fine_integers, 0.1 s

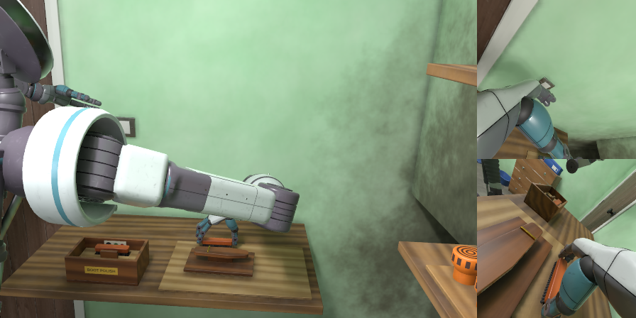R 735 -328 41, 13 3 -99, -14 99 1, 116, tips 23 1 154, 30 138 149, 6 137 152. L 708 157 558, 15 -97 -20, -92 -21 34, 119, tips 21 14 152, 30 -130 154, 6 -130 154. Camera -679 -621 811, 94 15 -29, 17 -98 3
73526,-32811,4091,-2145,30011,268,11597,2321,132,15377,3010,13814,14910,593,13725,15152,70780,15675,55840,16226,-9519,9680,11900,2137,1350,15194,2994,-12956,15361,579,-13007,15449

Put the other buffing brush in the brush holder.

73432,-32764,4388,-2143,30015,272,10136,2422,1563,15455,2997,12974,15222,594,13134,15257,70783,15661,55831,16224,-9519,9679,11900,2133,1349,15194,2994,-12955,15362,579,-13006,15449
